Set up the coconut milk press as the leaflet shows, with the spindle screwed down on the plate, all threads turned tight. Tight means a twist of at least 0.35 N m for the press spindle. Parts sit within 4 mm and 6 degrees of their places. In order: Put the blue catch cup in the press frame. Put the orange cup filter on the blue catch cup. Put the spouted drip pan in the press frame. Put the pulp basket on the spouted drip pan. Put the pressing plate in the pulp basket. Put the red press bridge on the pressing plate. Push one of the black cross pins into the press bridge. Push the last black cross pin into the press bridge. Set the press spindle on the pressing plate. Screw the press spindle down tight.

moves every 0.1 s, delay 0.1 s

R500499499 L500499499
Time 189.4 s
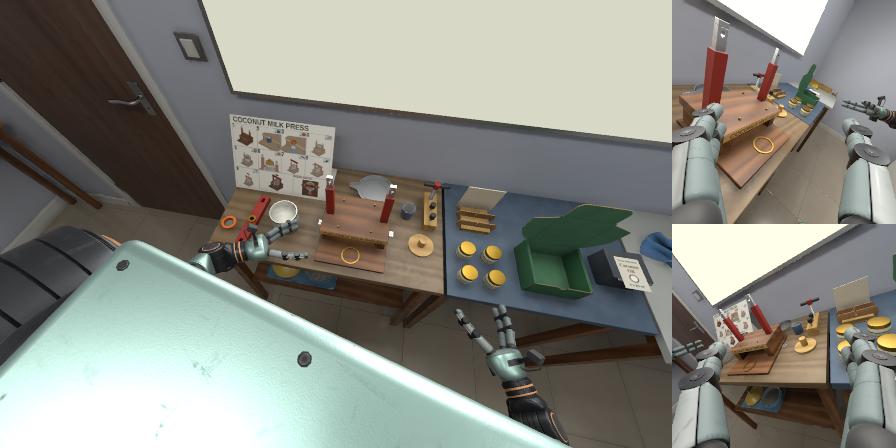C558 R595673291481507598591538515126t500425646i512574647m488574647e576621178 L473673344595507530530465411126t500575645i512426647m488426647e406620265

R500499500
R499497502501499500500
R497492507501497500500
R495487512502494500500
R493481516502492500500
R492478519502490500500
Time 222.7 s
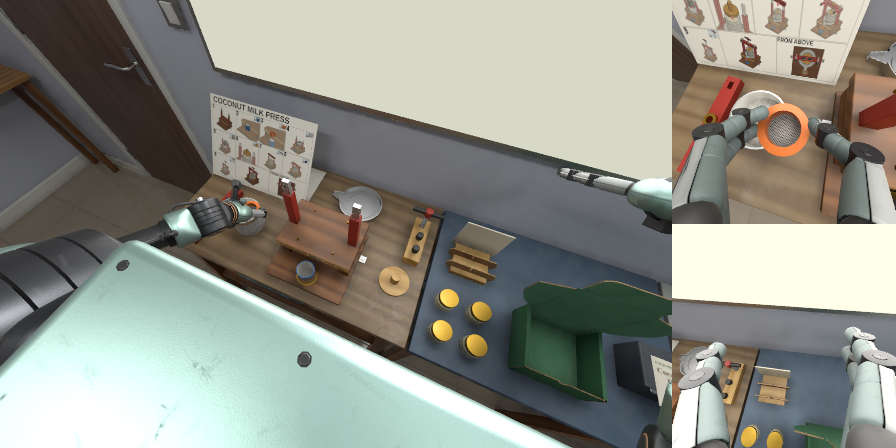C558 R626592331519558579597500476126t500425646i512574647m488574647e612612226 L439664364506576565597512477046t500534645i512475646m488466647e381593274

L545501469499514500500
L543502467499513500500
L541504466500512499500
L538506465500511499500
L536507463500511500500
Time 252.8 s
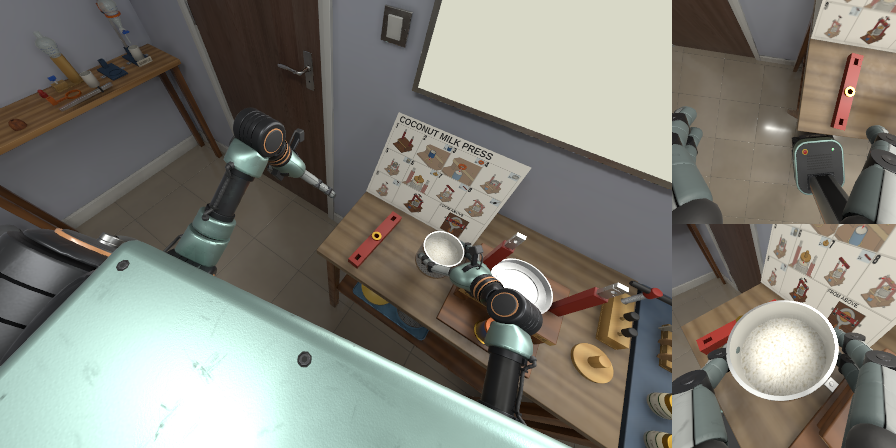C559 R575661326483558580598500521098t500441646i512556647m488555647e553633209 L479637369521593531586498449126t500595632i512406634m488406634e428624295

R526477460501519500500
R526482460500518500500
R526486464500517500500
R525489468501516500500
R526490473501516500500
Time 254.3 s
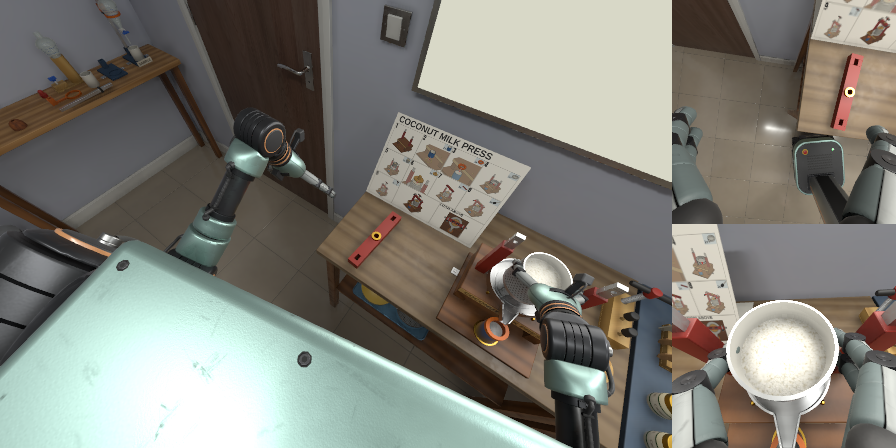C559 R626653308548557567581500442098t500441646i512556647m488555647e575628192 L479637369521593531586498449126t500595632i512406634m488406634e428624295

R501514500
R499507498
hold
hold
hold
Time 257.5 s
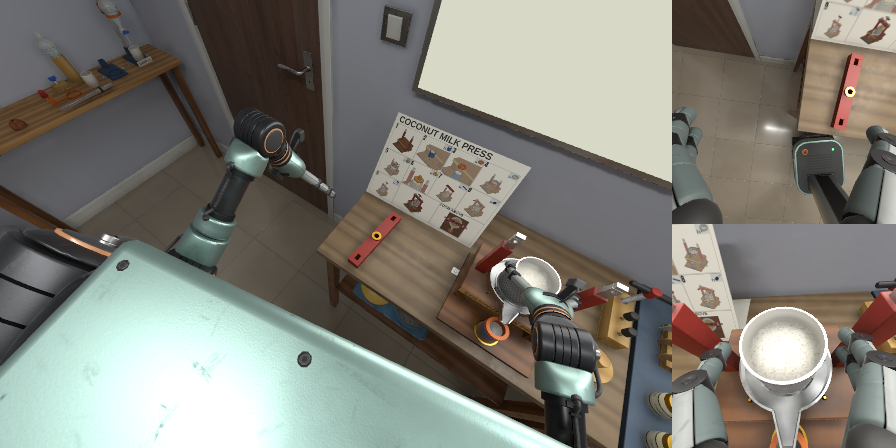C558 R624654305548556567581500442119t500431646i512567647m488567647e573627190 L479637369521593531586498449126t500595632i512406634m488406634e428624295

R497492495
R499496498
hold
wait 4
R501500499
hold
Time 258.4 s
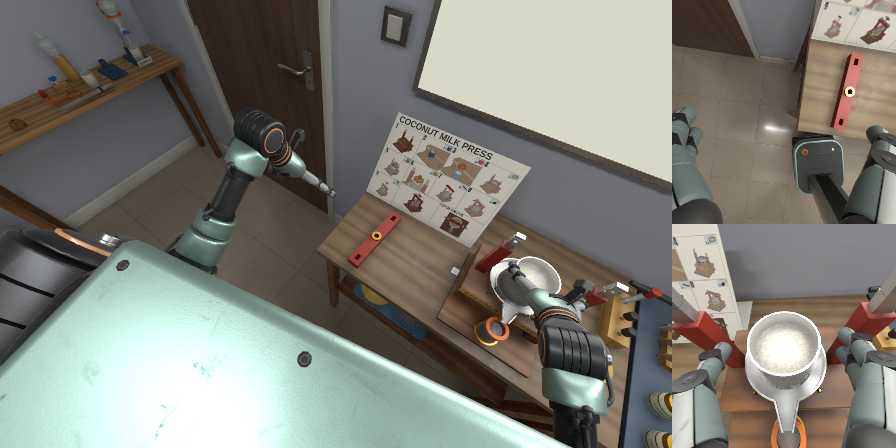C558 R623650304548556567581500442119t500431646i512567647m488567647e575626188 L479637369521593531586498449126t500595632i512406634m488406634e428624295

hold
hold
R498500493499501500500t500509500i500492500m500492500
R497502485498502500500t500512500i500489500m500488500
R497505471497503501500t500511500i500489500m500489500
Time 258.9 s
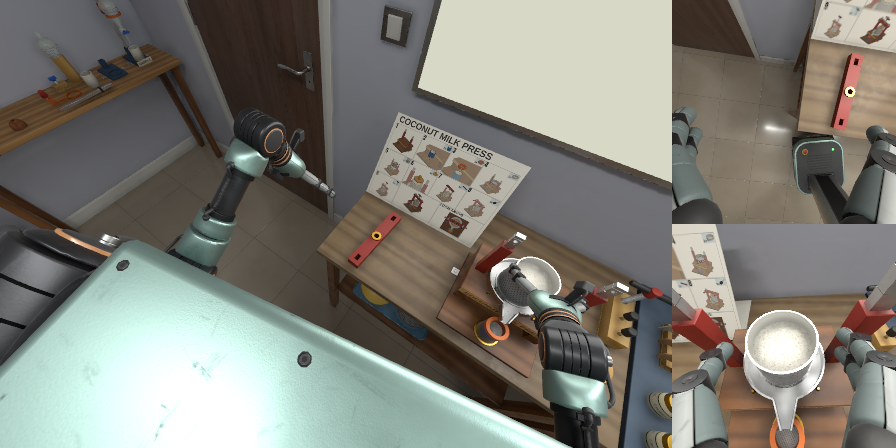C558 R622650301549557566580499441105t500439646i512560647m488561647e575625185 L479637369521593531586498449126t500595632i512406634m488406634e428624295

R498509460496505502500t500507500i500489500m500489500
R505513452495508502500t500504500i500489500m500489500
R513516452494511502500t500504500i500489500m500489500
R526518459493514503500t500506500i500489500m500489500
R536520468494516503500t500508500i500488500m500488500
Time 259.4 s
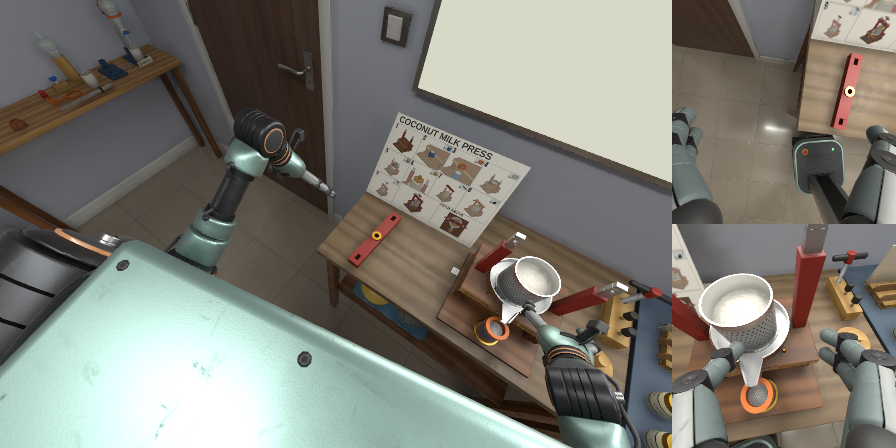C558 R628658280556565552570496429080t500448646i512544647m488544647e587613171 L479637369521593531586498449126t500595632i512406634m488406634e428624296

R544521475495517504500t500509500i500495500m500495500
R547521480495517504500t500509500i500495500m500495500
R549520483496516504500t500508500m500497500
R547521484498514505500t500499500i500499500m500499500
R546522484500513505500t500505499i500493499m500493499
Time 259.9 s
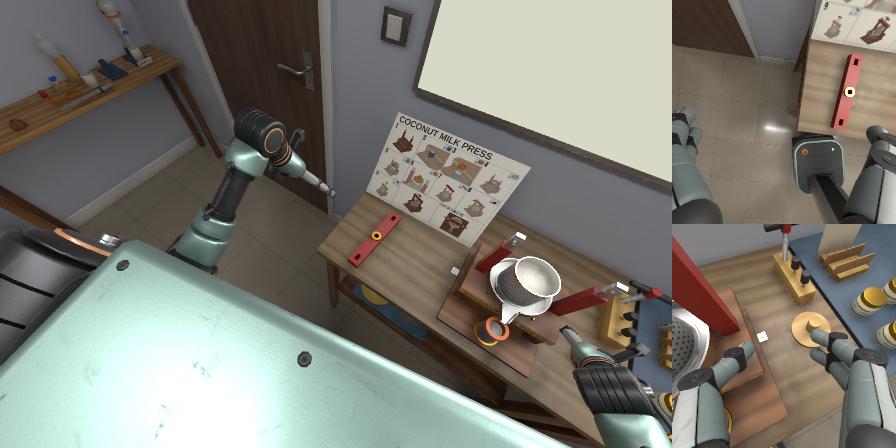C558 R650668269562572531550495414061t500459646i512537647m488537647e599608174 L479637369521593531586498449126t500595632i512406634m488406634e428624295

R544523484501511505500t500503500i500499500m500499500
R537524488502508505500t500505500
R527523494501505504500i500502500
R516520498
R508515501
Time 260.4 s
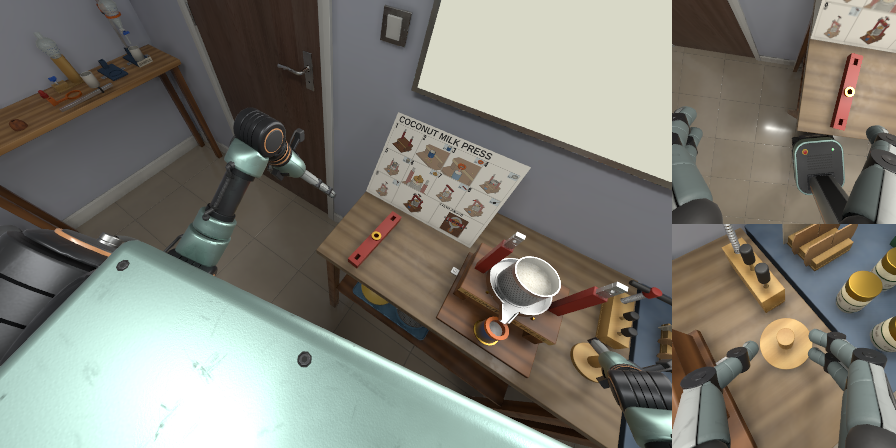C558 R669681264560577523536500407055t500463646i512535647m488535647e605607180 L479637369521593531586498449126t500595632i512406634m488406634e428624295

R502508501
hold
hold
R500499499501500500500
R500499499
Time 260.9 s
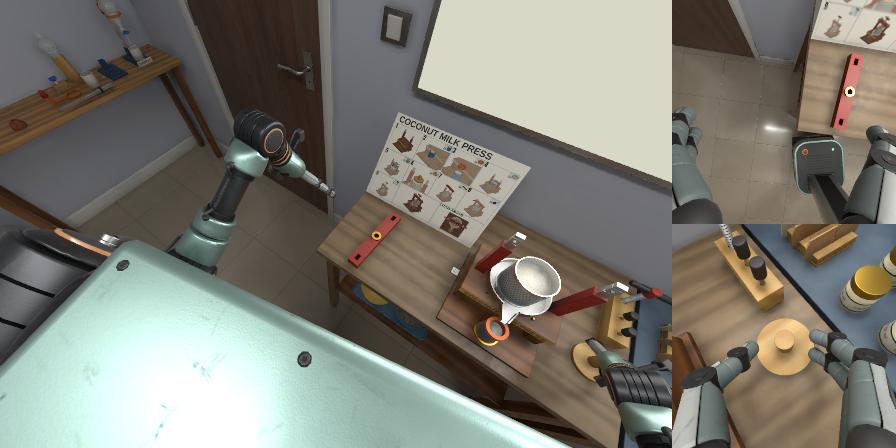C558 R670684264560577523537500407055t500463646i512535647m488535647e603611183 L479637369521593531586498449126t500595632i512406634m488406634e428624295

R502504500t500505500i500495500m500495500
R506515501
R508521503500501499500t500505500i500495500m500495500
R507520503t500506500i500495500m500494500
R504513502t500506500i500495500m500494500
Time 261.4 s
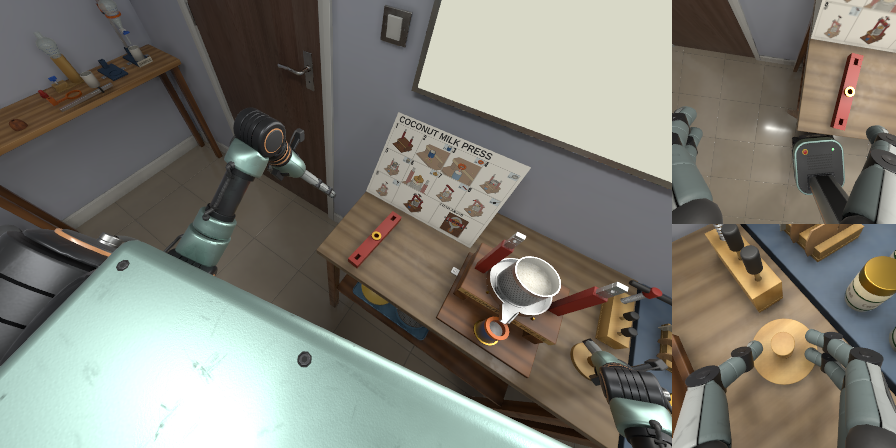C558 R673691265560576523536500407044t500469646i512530647m488530647e600616189 L479637369521593531586498449126t500595632i512406634m488406634e428624295

Rt500506500i500495500m500494500
Rt500506500i500495500m500494500
Rt500506500i500495500m500494500
R500499500t500506500i500495500m500494500
Rt500506500i500495500m500494500
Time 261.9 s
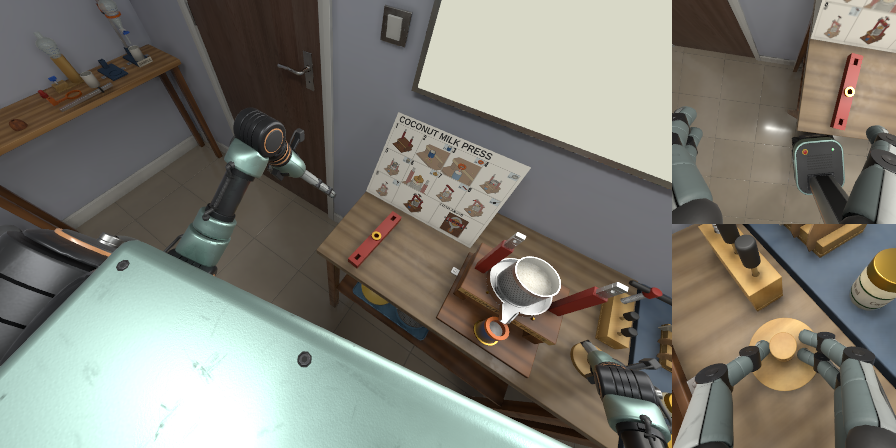C558 R674693266560576523536500407028t500477646i512523647m488522647e600617190 L479637369521593531586498449126t500595632i512406634m488406634e428624295

Rt500506500i500495500m500494500
R499499499t500501499i500495500m500499499
Ri500498500
Rt500509497i500496499m500493498
Rt500516495i500493497m500488497
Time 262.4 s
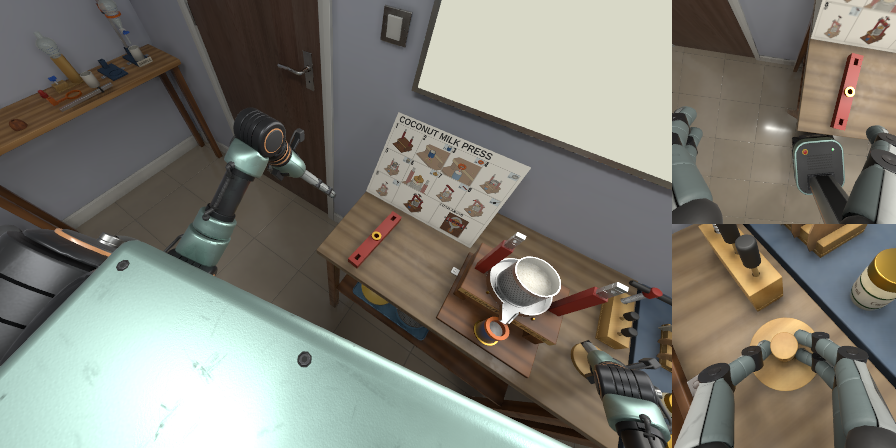C558 R674693266560576523536500407024t500479646i512519647m488520647e600617190 L479637369521593531586498449126t500595632i512406634m488406634e428624295

R499497499i500492497
R499493499t500513495
R500487500m500488496
R500481500
R499480499i500491497
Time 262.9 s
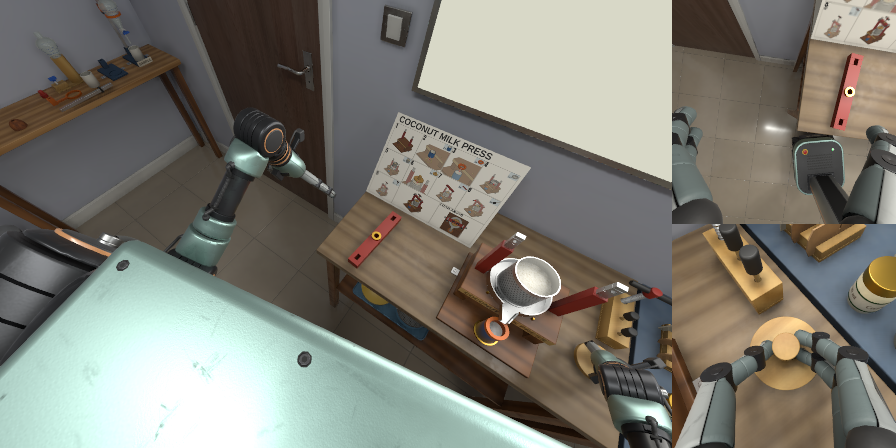C558 R674690266560576523536500407021t500482646i512519647m488520647e601616189 L479637369521593531586498449126t500595632i512406634m488406634e428624295

R499483499t500514495i500490496m500486495
R499489499t500515494i500489496m500485495
Rt500517493i500488495m500484494
hold
Ri500488496
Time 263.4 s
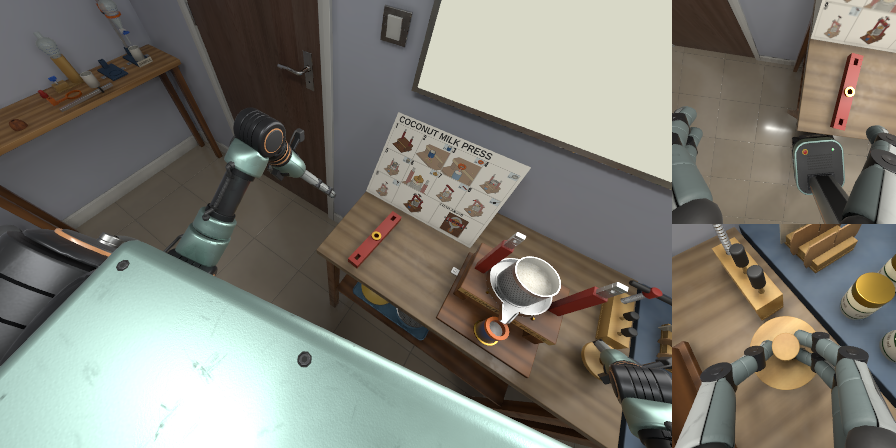C558 R674684265560576523536500407020t500482646i512518646m488519647e604612186 L479637369521593531586498449126t500595632i512406634m488406634e428624295

hold
hold
hold
R499498500
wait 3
R495494501500499500500
R491487503500498500500
R482477506500497501500
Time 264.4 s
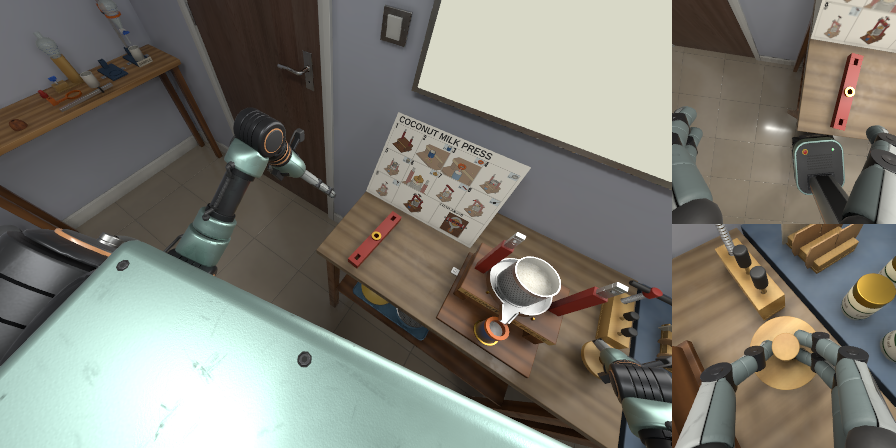C558 R673683266560576524537500407020t500482646i512519646m488519647e604611185 L479637369521593531586498449126t500595632i512406634m488406634e428624295

R473469509500496501500
R465464510499496500500
R460462510499496500500
R458462509499496501500
R457462509499495501500
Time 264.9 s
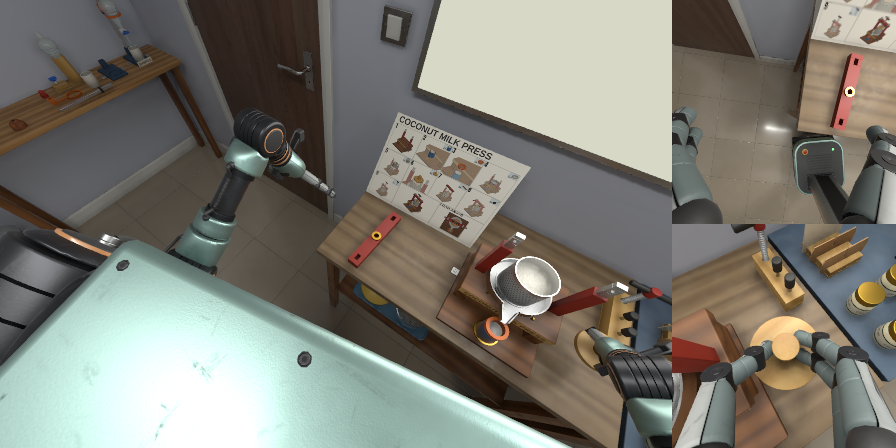C558 R657667271558577527543500410020t500482645i512519646m488519647e607605180 L479637369521593531586498449126t500595632i512406634m488406634e428624295

R457463509499495501500
R457464509499495501500
R458465513500494501500
R460466518500493500500
R466470525499490500500
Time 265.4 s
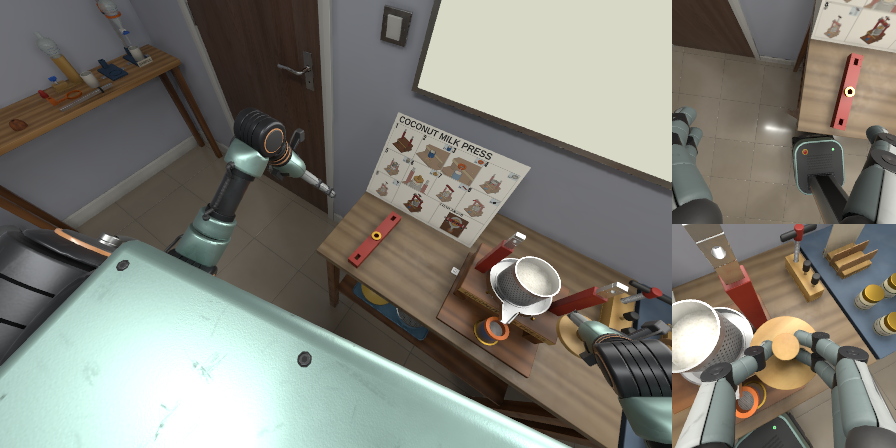C558 R635649277554578531551499414020t500482645i512519646m488519647e607605178 L479637369521593531586498449126t500595632i512406634m488406634e428624295

R472474532499488501500
R482481538499486501500
R489485544500484501500
R497491547500483501500
R503497544499484500500
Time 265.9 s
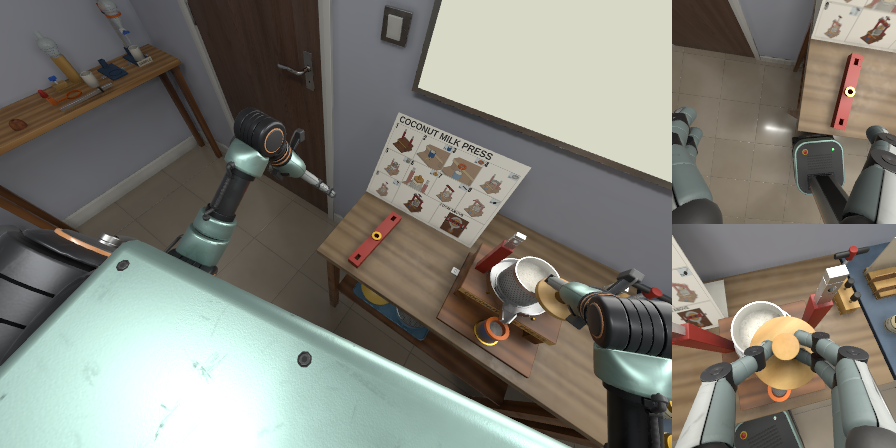C558 R625638296544579542570499429020t500482646i512519646m488519647e591624197 L479637369521593531586498449126t500595632i512406634m488406634e428624295

R505506535500487500500
R504514522500491500500
R502517510
R500514502
R500509498
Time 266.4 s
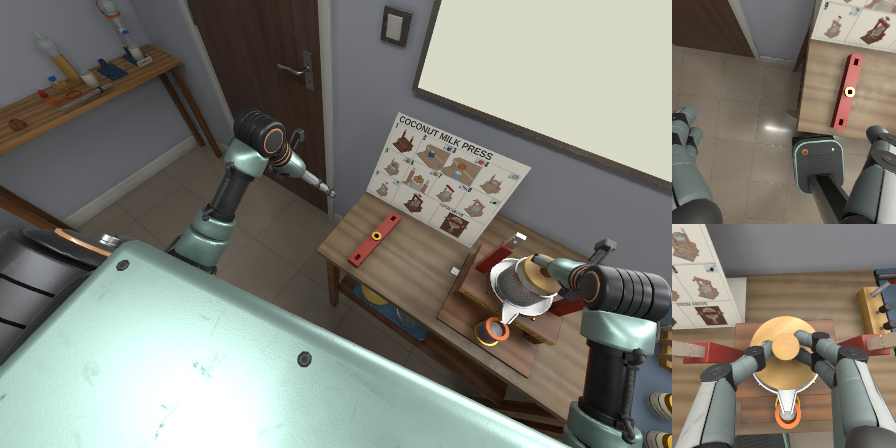C559 R626644310536580548581498441020t500482645i512519646m488519647e587628210 L479637369521593531586498449126t500595632i512406634m488406634e428624295

R500503498
hold
hold
R500500499
R499501499
R499503499
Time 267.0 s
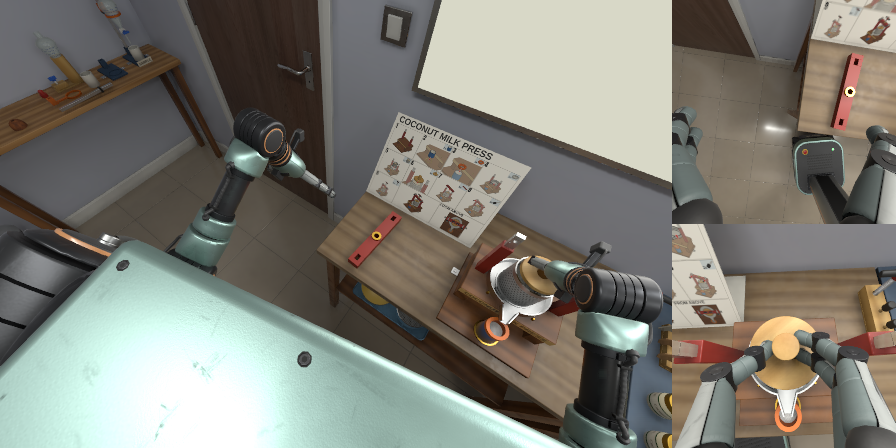C559 R626646310536580548581498441020t500482645i512519646m488519647e586628210 L479637369521593531586498449126t500595632i512406634m488406634e428624295

R499505499
R500509499
R500512499
R500514499
R499513499
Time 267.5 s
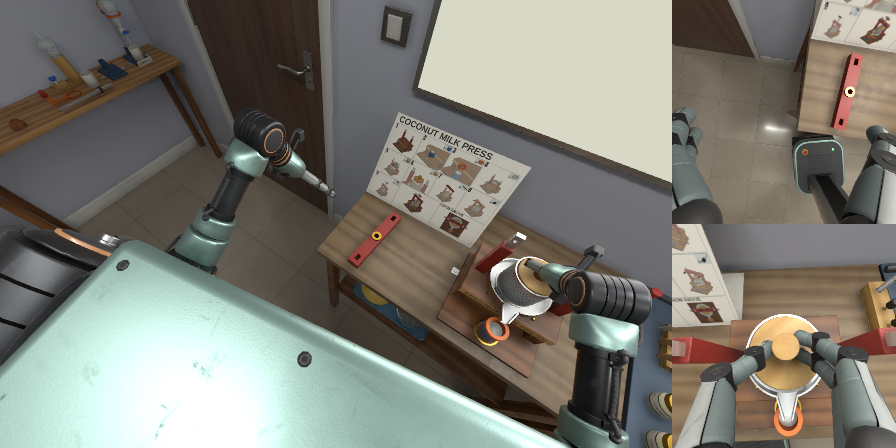C558 R626650310536580548581498441020t500482645i512519646m488519647e584629209 L479637369521593531586498449126t500595632i512406634m488406634e428624295

R499510499
R499505499
hold
R500500499t500516494
hold
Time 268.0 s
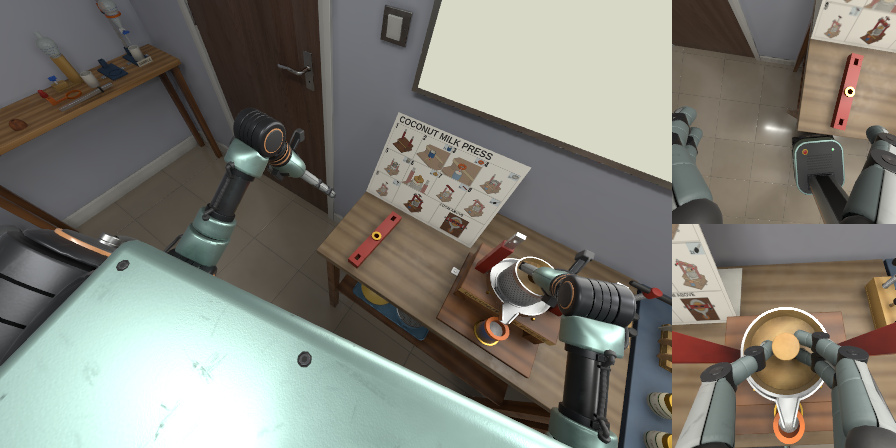C558 R626654310537580548581498441020t500482646i512518646m488519647e582629208 L479637369521593531586498449126t500595632i512406634m488406634e428624295

hold
Rt500512496i500491497m500488496 L496504497501499500500t500495504i500505503m500505503
R500499499t500504499i500497499m500496499 L490510495501497500500t500487510i500512509m500512509
Rt500499500i500501500m500501500 L481520491503494500500t500487509i500512508m500512508
Rt500498500i500502500m500502500 L474528488504492499500t500486508i500513508m500512508
Rt500497500i500503500m500503500 L470532485505491499500t500487506i500513507m500513507
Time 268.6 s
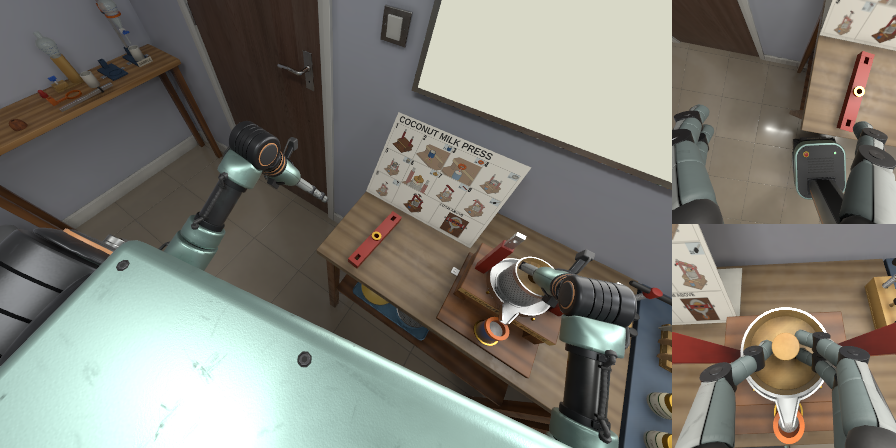C559 R626654310536580548581498441023t500480646i512520646m488521647e582629208 L474643367519592535589499454126t500583641i512416641m488417641e422623290

R499498499t500496500i500504500m500504500 L470532485505491499500i500511505m500512505
R498493497t500491500i500508500m500508500 L478524488504493499500t500494502i500510503m500511503
R497486495i500506500m500506499 L486515493502495499500t500496501i500511501m500512501
R497476492m500503499 L494506496501497500500t500496500i500512500m500512500
R497466491 L498502498t500495500i500511500m500511500
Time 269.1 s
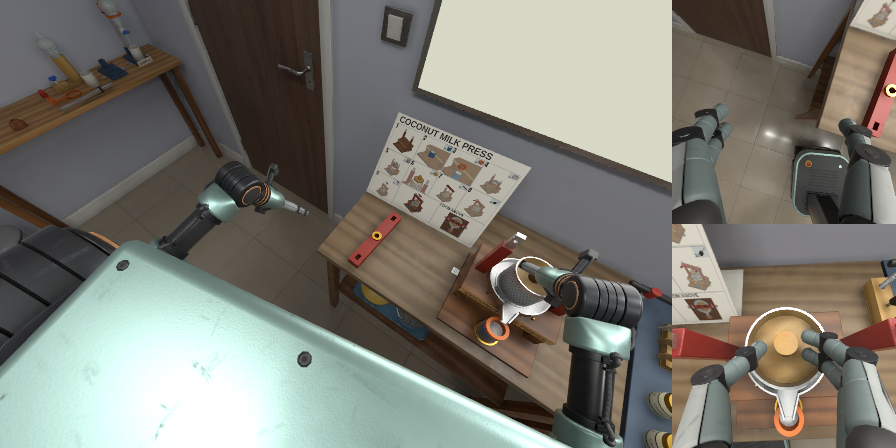C558 R626651309536580548581498441039t500471646i512527647m488528647e583629208 L463656362516589542594500465119t500571646i512434647m488435647e403617278

R500455491 L500499499t500490500i500511500m500511500
R505448492 Lt500490500i500511500m500511500
R508444493 Lt500491500i500511500m500511500
R509444493 Lt500492500i500511500m500511500
R508447493 Lt500492500i500505500m500504500
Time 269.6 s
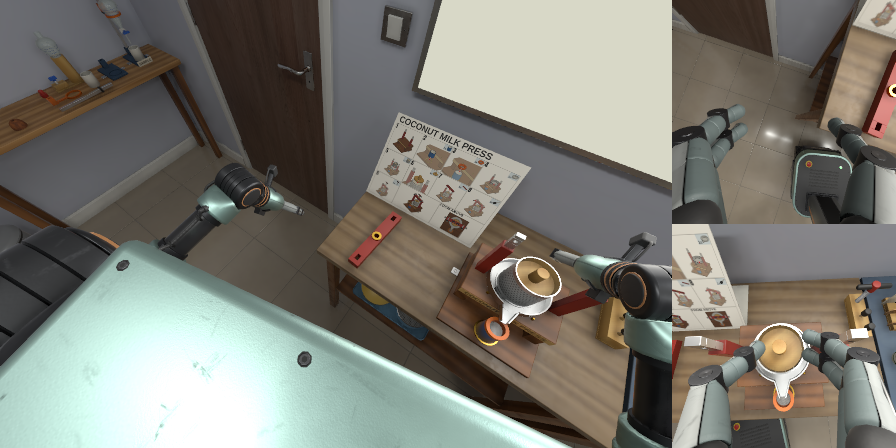C558 R627626305537580548581498441041t500470646i512528647m488528646e599622208 L463656362515589543594500466089t500558646i512451647m488452647e403617277

R507452494 Lt500492500i500505500m500504500
R505463495 Lt500491500
R503478496 Lt500497500i500501500m500500499
R501489498 Lt500494499i500507499m500507499
Lt500499499i500501500m500501500
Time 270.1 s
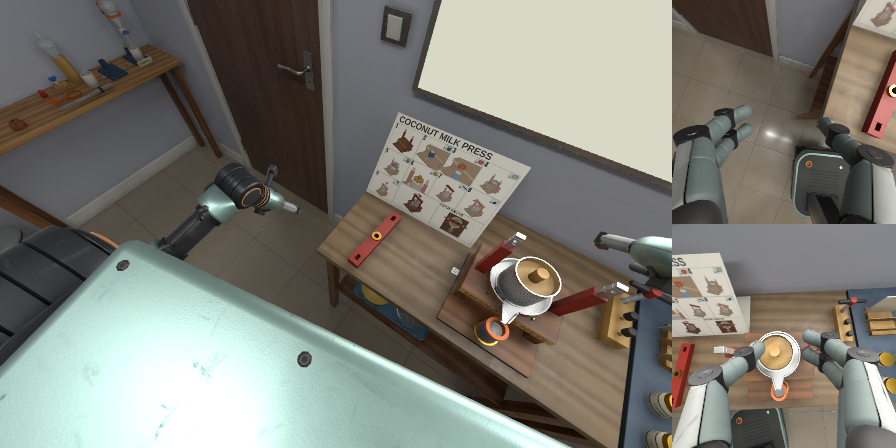C558 R630608303537580548581498441041t500470646i512528647m488528646e617607211 L462656362515589543594501466074t500548646i512457647m488457647e403617277

Lt500497499
Lt500498500
Li500499500
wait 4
B500500497
B500498488
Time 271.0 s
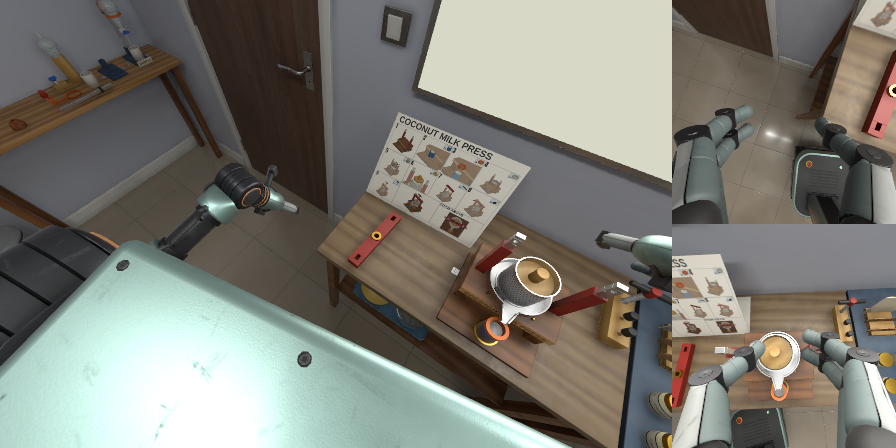C558 R630607303536580548581498441041t500470646i512528647m488528646e618607211 L463656362515589543594501466068t500543645i512458647m488458647e403617277

B500496474
B500494460
R502500497 B501492447
B501490437
R501500498 B501489430
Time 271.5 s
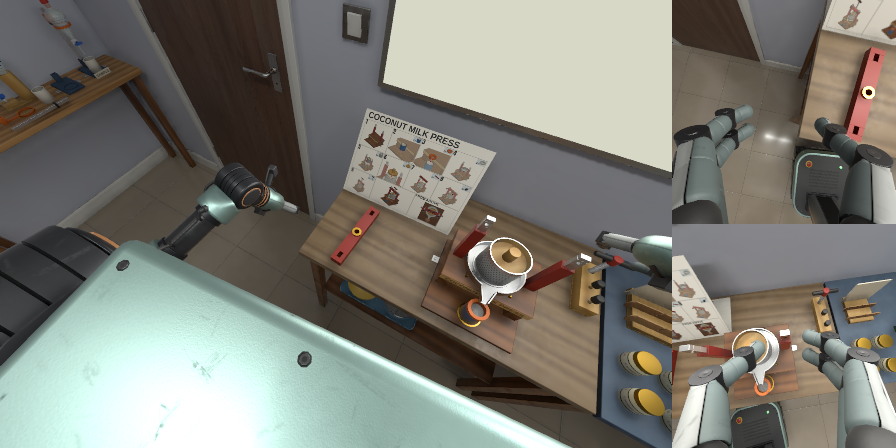C558 R630607303537580548581498441041t500470646i512528647m488528646e618607213 L463656362515589543594500466068t500543645i512458647m488458647e401617275

B500488424
B500488421
B500488421
B500489424
B500489430
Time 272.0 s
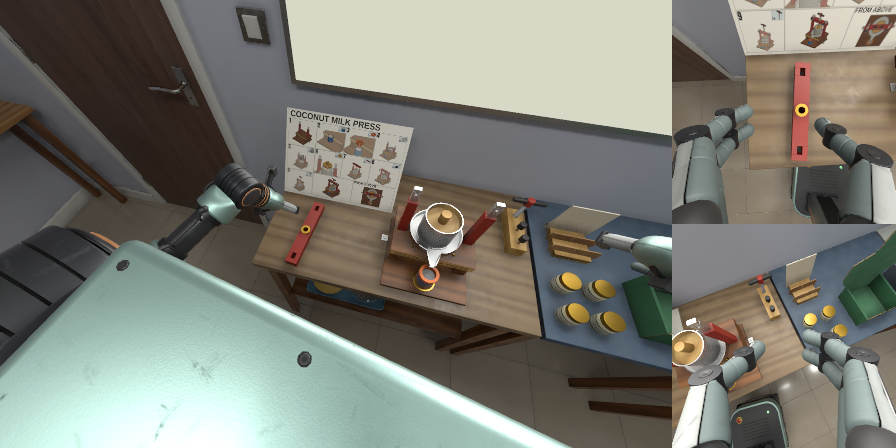C558 R630607303536580548581498441041t500470646i512528647m488528646e618606214 L462656361515589543594501466068t500543645i512458647m488458647e401617274

B500491440
B500492450
B500494461
B500496475
hold
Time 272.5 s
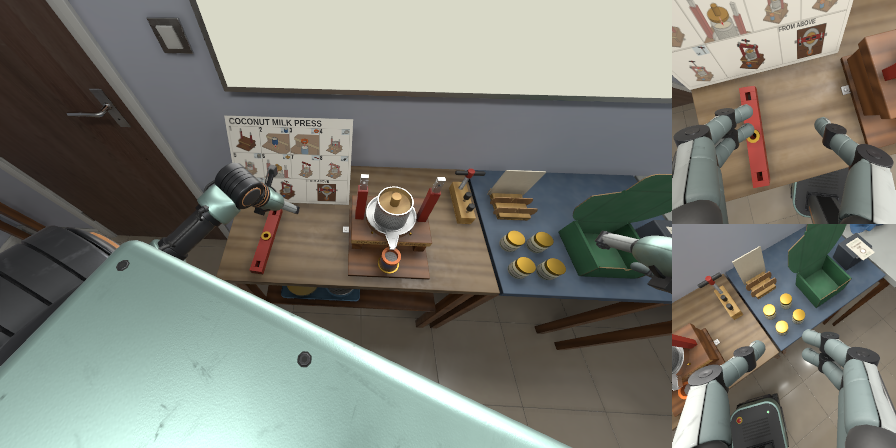C558 R630608303536580548581499441041t500470646i512528647m488528646e618606212 L462656362515589543594501466068t500543645i512458647m488458647e402617276

hold
hold
hold
hold
hold
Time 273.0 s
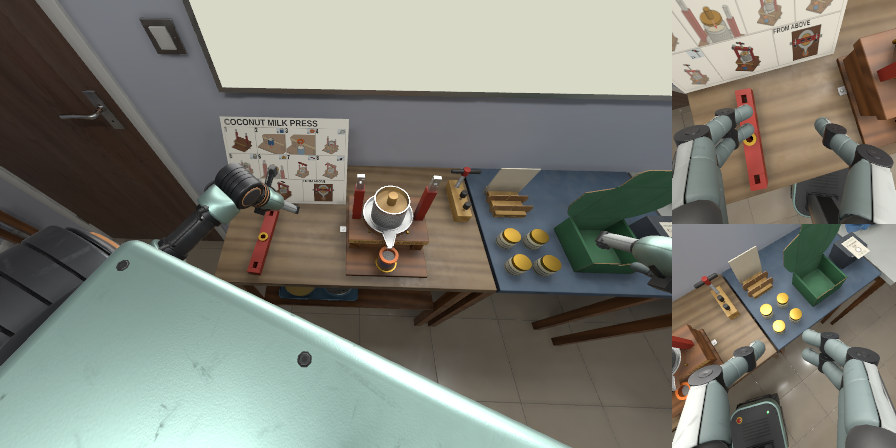C558 R630607303537580548581498441041t500470646i512528647m488528646e618607210 L463656362515589543594500466068t500543645i512458647m488458647e403617277

L496503497501499500500
L491509495502497500500
L483519491503495499500
L476528488504492499500
L469535486504491499500
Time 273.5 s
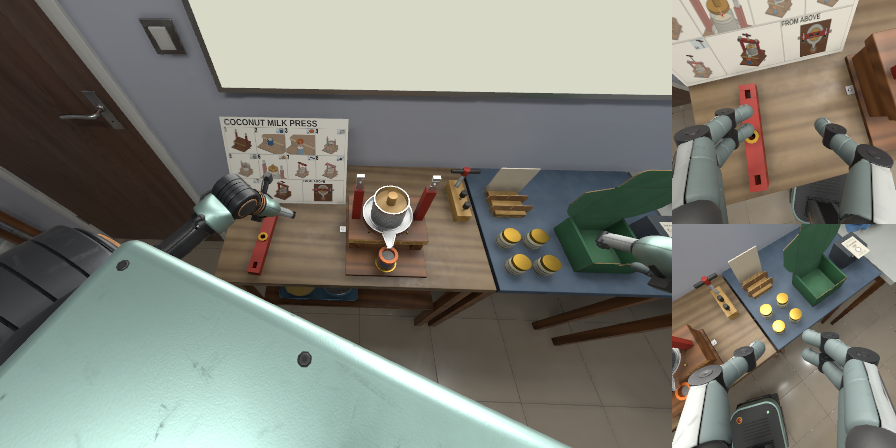C558 R630607303536580548581498441041t500470646i512528647m488528646e618607210 L458661359513588546596501471068t500543645i512458647m488458647e399615273

L468538486505491499500
L468536485505492498500
L470532484504492498500
L477527489503494499500
L486524495502497500500
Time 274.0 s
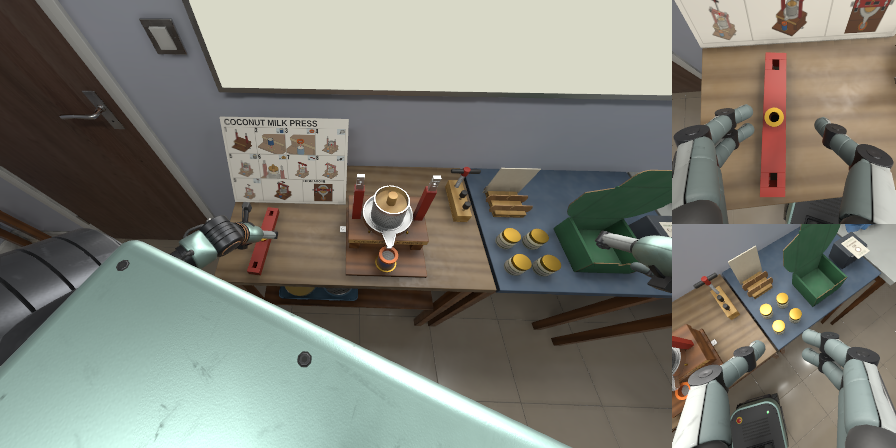C558 R630607303536580548581498441041t500470646i512528647m488528646e618607211 L442681352508584554599500486068t500543645i512458647m488458647e391608260

L493520501502498500500
L498515503
L500508502
hold
hold
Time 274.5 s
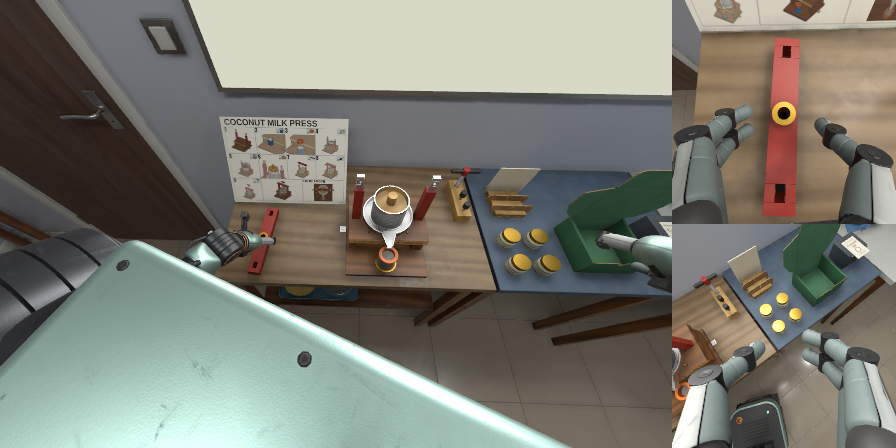C558 R630607303536580548581498441041t500470646i512528647m488528646e618607211 L440688353507583556599500488068t500543645i512458647m488458647e396612258

L499499499
hold
L500506502t500492500i500508500m500508500
L501518507t500488500i500512500m500512500
L501524509t500488500i500512500m500512500
L501522508500501499500t500488500i500512500m500512500
L500514505t500488500i500512500m500512500
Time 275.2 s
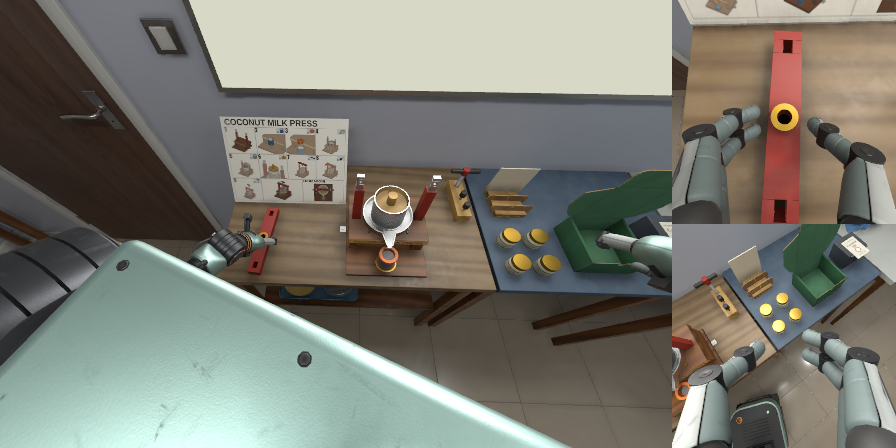C558 R630607303536580548581498441041t500470646i512528647m488528646e618607211 L440694356507583556599500488049t500533646i512468647m488468647e401616258

L500506502500500500500t500488500i500512500m500513500
Lt500495499i500503499m500503499
Lt500485494i500510496m500511496
Lt500476489i500518493m500519493
Lt500473488i500521492m500522492
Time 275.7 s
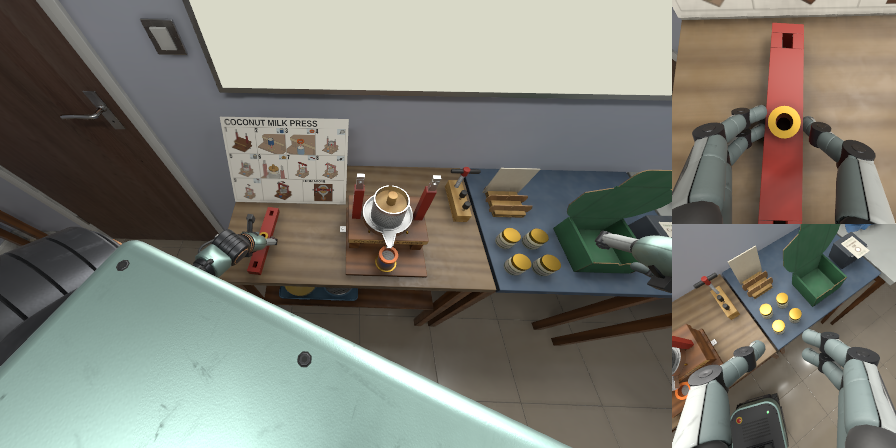C558 R630607303536580548581498441041t500470646i512528647m488528646e618607211 L440697358507583556599500487036t500526646i512474647m488474647e404619259

Li500522493m500522493
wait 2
L499497499
L499492499
L500484499
L501476500
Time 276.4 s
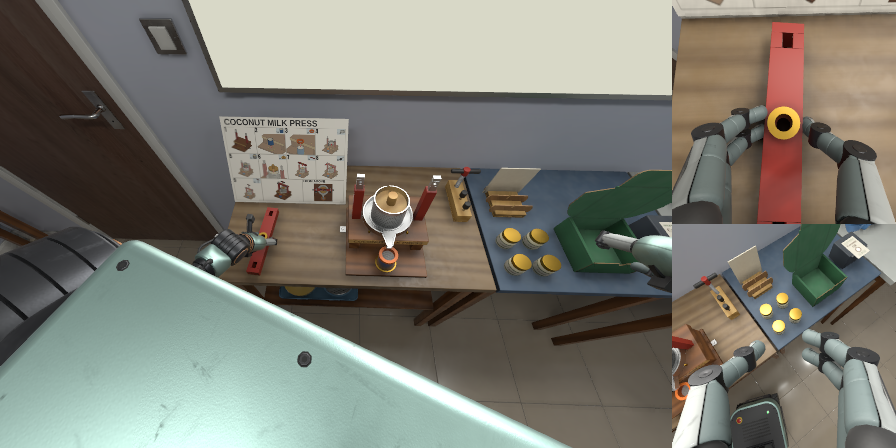C559 R630607303536580548581498441041t500470646i512528647m488528646e618607210 L440696357507583555599500488034t500525645i512474647m488474646e402617259

L500476498
L500482498
L500490498
hold
hold
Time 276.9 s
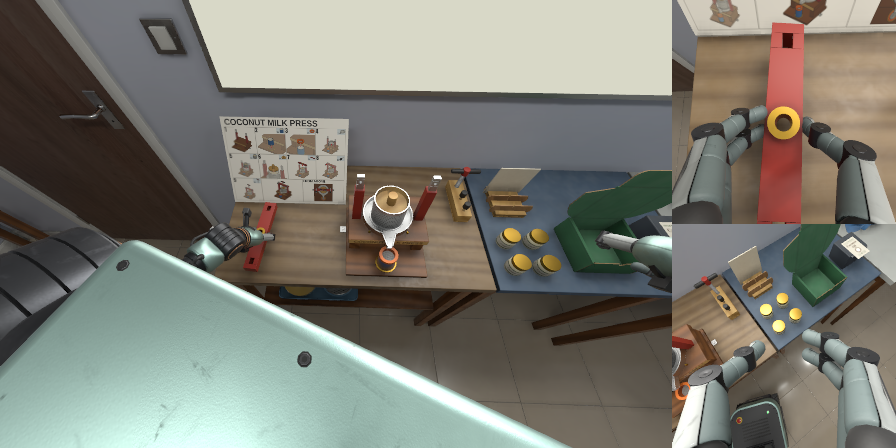C558 R630607303537580548581498441041t500470646i512528647m488528646e618607210 L440689357507583555599500487034t500525645i512474647m488474646e398614260

hold
L505495496500502500500
L510491493500505500500
L520484488500509500500
L527477483501512500500
